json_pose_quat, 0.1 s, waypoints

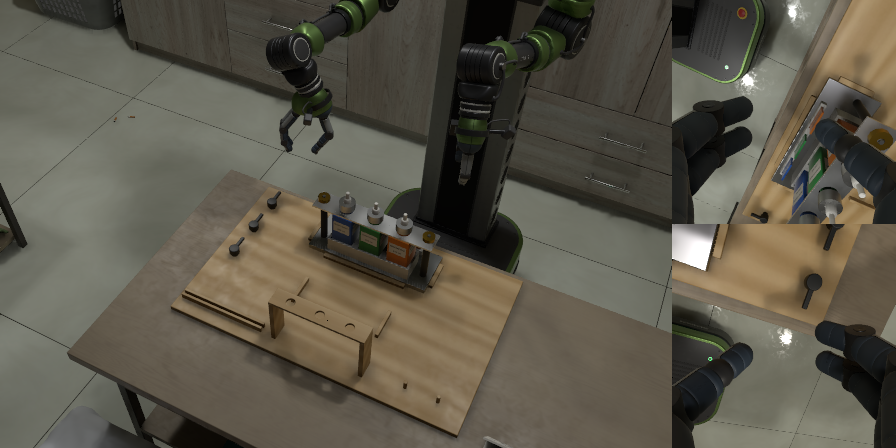R 503 -236 179, 21 -11 -97, 42 -88 20, 43, tips 0 -30 145, 12 29 147, -12 29 147. L 479 140 254, -13 -4 -99, 94 32 -14, 43, tips 0 31 146, 12 -30 147, -12 -30 147. Base. Camera 1619 421 1298, -61 -31 -73, -46 89 1
{"right": {"position": [0.503, -0.236, 0.179], "rotation": [0.080, 0.966, 0.227, 0.090], "gripper": 0.043, "thumb": [0.000, -0.030, 0.145], "index": [0.012, 0.029, 0.147], "middle": [-0.012, 0.029, 0.147]}, "left": {"position": [0.479, 0.140, 0.254], "rotation": [0.040, -0.582, -0.810, 0.056], "gripper": 0.043, "thumb": [0.000, 0.031, 0.146], "index": [0.012, -0.030, 0.147], "middle": [-0.012, -0.030, 0.147]}, "base": [0.000, 0.000, 0.000]}

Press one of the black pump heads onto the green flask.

{"right": {"position": [0.473, -0.275, 0.122], "rotation": [0.046, 0.985, 0.165, 0.016], "gripper": 0.044, "thumb": [0.000, -0.031, 0.145], "index": [0.012, 0.030, 0.146], "middle": [-0.012, 0.030, 0.147]}, "left": {"position": [0.479, 0.141, 0.254], "rotation": [0.039, -0.581, -0.811, 0.055], "thumb": [0.000, 0.030, 0.145]}, "base": [0.001, 0.000, 0.000]}
